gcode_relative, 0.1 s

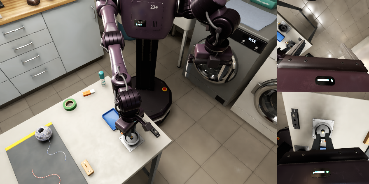R 711 -16 66, 6 1 -100, 83 -56 4, 14. L 546 241 262, 0 0 -100, 0 100 0, 110. Camera 1044 45 763, -61 -6 -79, -10 99 0

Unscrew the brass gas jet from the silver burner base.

T1 G91 G1 X1.4 Y0.3 Z-2.3 A-0.1 B0.1 C-0.5 S13.9
